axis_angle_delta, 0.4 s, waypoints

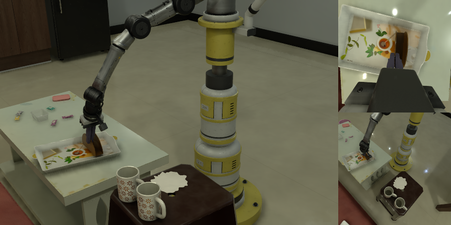R 515 -191 444, -3 -39 -92, -100 8 0, 2. Camera 1159 1208 1241, -54 -73 -42, -80 61 -3

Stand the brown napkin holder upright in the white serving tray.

position: 0.0 0.0 -0.3; rotation: -0.13 -0.99 -0.10 0.1; gripper: 0.0
